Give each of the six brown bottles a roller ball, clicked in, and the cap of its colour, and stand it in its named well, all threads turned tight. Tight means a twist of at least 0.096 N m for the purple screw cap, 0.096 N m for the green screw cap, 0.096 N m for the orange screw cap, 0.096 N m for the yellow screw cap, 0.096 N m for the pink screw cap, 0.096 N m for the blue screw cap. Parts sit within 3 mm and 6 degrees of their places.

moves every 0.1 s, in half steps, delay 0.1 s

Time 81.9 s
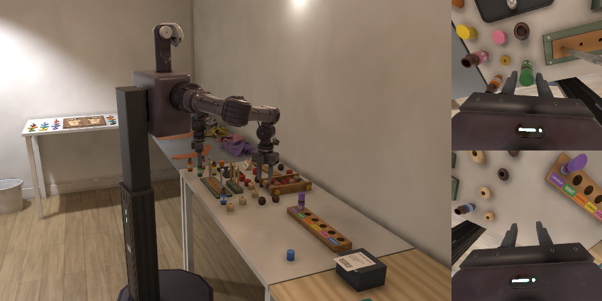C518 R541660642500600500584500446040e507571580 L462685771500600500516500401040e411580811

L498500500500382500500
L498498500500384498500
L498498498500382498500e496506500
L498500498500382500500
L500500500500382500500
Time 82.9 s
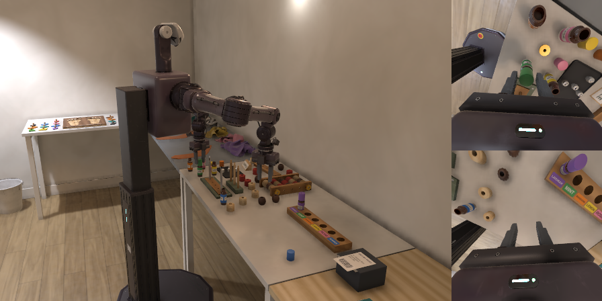C518 R541661642500600500584500446040e507571580 L462685771500600500567500574040e406586810

L498500500500430500500
hold
hold
hold
hold
hold
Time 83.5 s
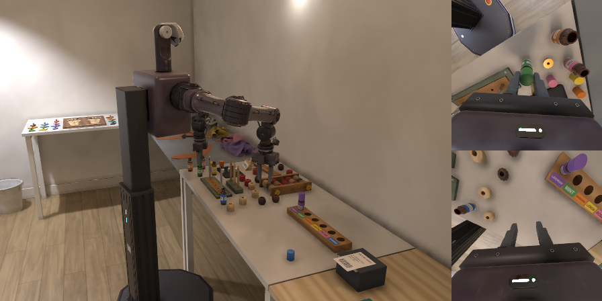C518 R541661642500600500584500446040e507571580 L462685771500600500521500598028e406588810

L494504500
L492508502500508500500
L492510502500550502500
L492510500500594502500e514490503
L492510500500614502500
L492510502500618502500
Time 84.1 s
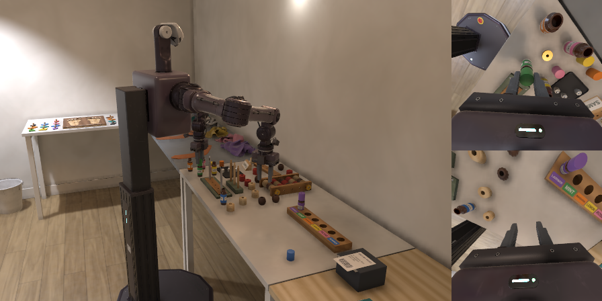C518 R541661642500600500584500446040e507571581 L462685771501600500563499578028e406586810

L490514502500620502500
L488516501500620502500
L486520501500620504500e514496501
L486522503500620504500e518492501
L486526503500620504500e516496501
